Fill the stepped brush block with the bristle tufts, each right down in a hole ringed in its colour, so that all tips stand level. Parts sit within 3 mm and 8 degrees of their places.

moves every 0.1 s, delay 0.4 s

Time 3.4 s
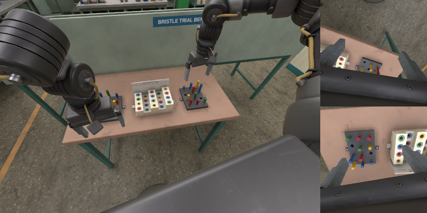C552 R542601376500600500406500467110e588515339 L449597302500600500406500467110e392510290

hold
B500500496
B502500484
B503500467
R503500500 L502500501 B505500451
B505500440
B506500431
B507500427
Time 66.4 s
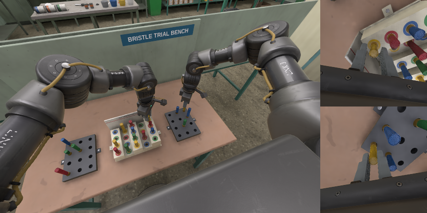C552 R535652372500600500462500408016e579547348 L480646346500600499465499406027e439550309

R466459480 L449498478
R461466476 L447500478
R458473474e468480502 L448500478
R455482471e463486503 L448500477
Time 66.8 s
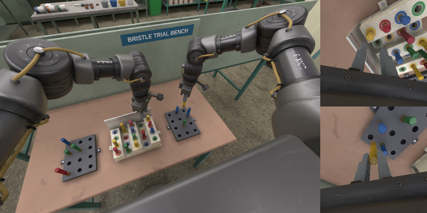C552 R531635370499600501461500408016e580537347 L473635344499600500465500406027e430541309

R454489470e459489502 L448500477
R452495469 L448500477500500500500
R451498470 L448500478
R451499470 L448500478
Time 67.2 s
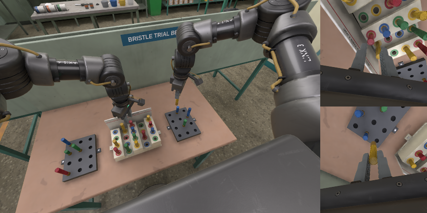C552 R517621361500600501462501408016e572528348 L454635336500600500465500406027e408538305

R452500469 L448501478e457495472
R455504470 L449502478e459495470
R458511472 L449504477
R465525477 L450506477
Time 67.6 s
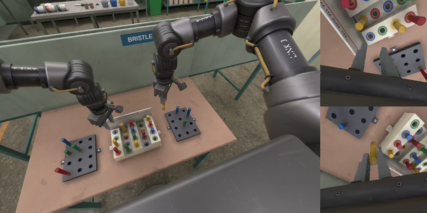C552 R498618349500600501462501408016e554525348 L433635327500600500465500406027e388537297

R473538484e467528497 L450508479
R484546490e475532498 L455512481
R492544495 L463516484
R497535498 L475517488
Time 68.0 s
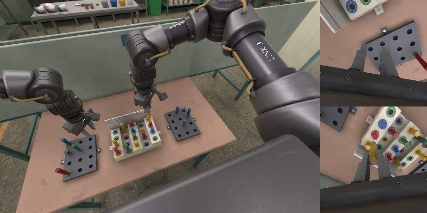C552 R480620338500600500462500408016e535527347 L412636318500600500465500406027e371536285

R500524500 L487516494500500500500
R501514500 L496511498
L499505500
L500501500
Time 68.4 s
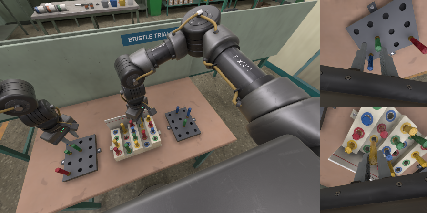C552 R472636333500600500462500408016e525539346 L394640311500600500465500406027e359538273

hold
hold
hold
R501502500 L501503500
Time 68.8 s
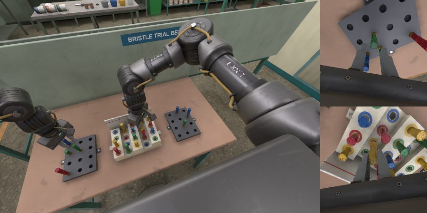C552 R471643333500600500462500408016e523545346 L390645309500600500465500406027e357542271

R501504500 L502507499
R500509500 L502511499
R500514500 L501512499
R500517500 L500513500
R500517500 L500513500
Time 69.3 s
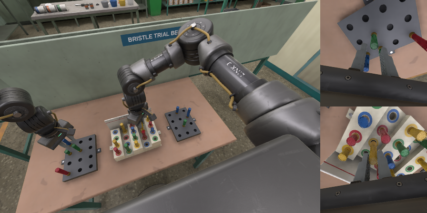C552 R472643333500600500462500408016e523545346 L390646309500600500465500406027e357542271

R500511500 L500510500
R501503500 L500507501
R501501500 L500505501
R501500500 L500502501
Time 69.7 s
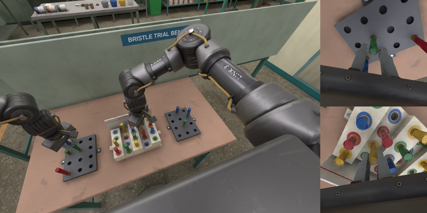C552 R471648333500600500462500408016e523548347 L391651309500600500465500406027e357545272

hold
hold
R500499500500500500511 L500499500500500500473
hold
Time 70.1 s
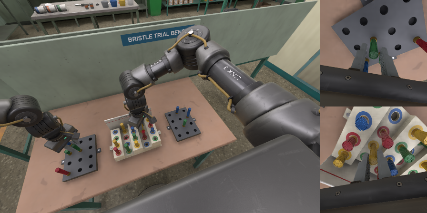C552 R472649333500600500462500408016e523549346 L391654309500600500465500406027e357548273

hold
hold
hold
hold
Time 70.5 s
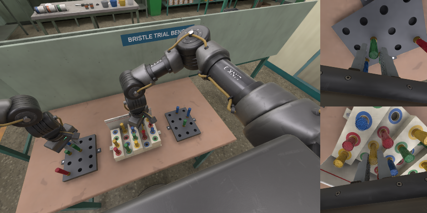C552 R471648333499600500462500408019e523549346 L391653309500600500465500406027e357548273

R501498500 L500495500
R501493500 L500486500
R500485500e501486500 L504472501
R500477499e501480499 L509458503e503469500
R504474499 L518451508
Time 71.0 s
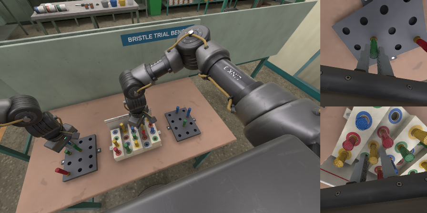C552 R471648333500600500462500408027e523549346 L391653309500600500465500406015e357548272

R512476502 L529453512
R522483505 L539460516
R532491508 L546468521
R538497509 L551476523
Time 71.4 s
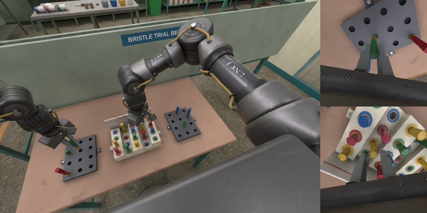C552 R472642333500600500462500408027e524545346 L393641310500600500465500406015e358541272

R541499508 L555485524
R542500507e538496506 L556491524e546493534
R541500508e539495504 L555497524
R541501508 L555499524
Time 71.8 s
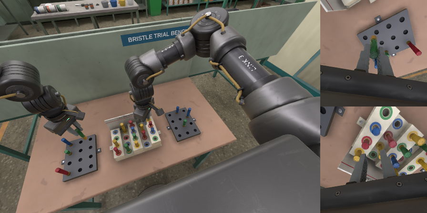C552 R481636335500600500462500408027e532539348 L408626316500600500465500406015e366530279

R541502508 L555500524
R541503508 L556500524
R541505508 L556500525
R540507508 L555500524
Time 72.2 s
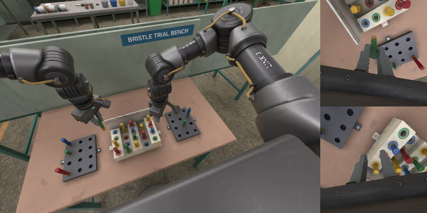C552 R497636338499600500462500408027e547537351 L430623326500600500465500406015e383526292

R540509508e538503495 L553500523
R537511508 L543508518
R533514507 L528522512
R526516505 L513535506
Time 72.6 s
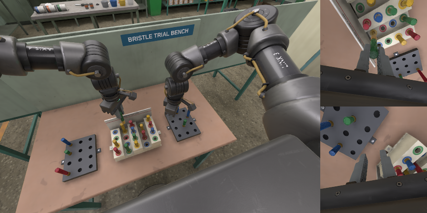C552 R513637341499600500462500408027e564538351 L452623335500600499465499406015e404528302

R517517503 L504542503
R509515502500500499500 L500538501
R504512501 L499529500
R501508500 L499516499
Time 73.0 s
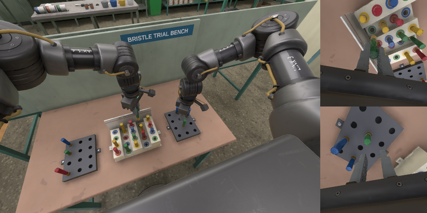C552 R528642344499600500462500408027e578541348 L468628342500600500465500406015e422533307

L499507499
hold
hold
L500499500
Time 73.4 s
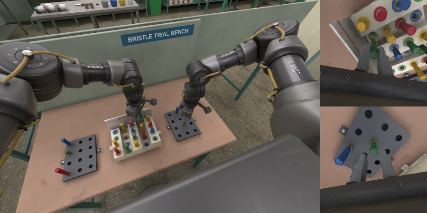C552 R532648344500600500462500408027e583545347 L469642342500600500465500406015e426543308

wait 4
L500499500
hold
hold
hold
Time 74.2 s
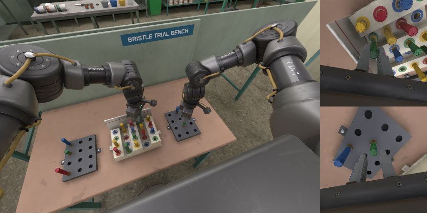C552 R532648344500600500462500408027e583546348 L468643342500600500465500406015e425545309

R500503500 L500502500
R500507500 L500504500
R500511500 L500509500
R500513500 L500514500
R500513500 L500517500
R500513500 L500517500
R500511500 L500511500
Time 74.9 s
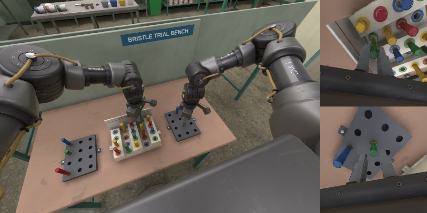C552 R532649345500600500462500408027e582547348 L469643342500600500465500406015e426545309

R500508500 L500503500500500500500
L500501500
R499501501 L500499500
hold
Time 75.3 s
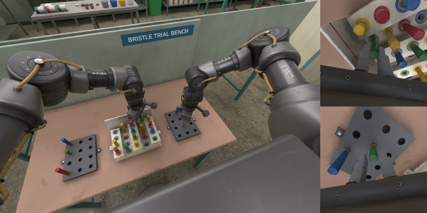C552 R532655345500600500462500408027e582551348 L469648343500600500465500406015e427549309

hold
R500500500500500500473 L500499499500500500511
hold
hold
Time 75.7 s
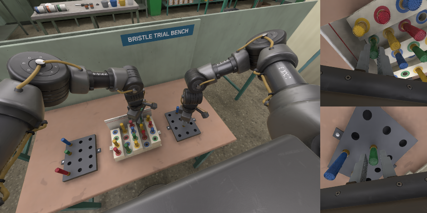C552 R532657344500600500462500408027e581553348 L469648342500600500465500406015e427549309

hold
R500498499 L500498500
R500490499 L500491500
R499479500 L499482500
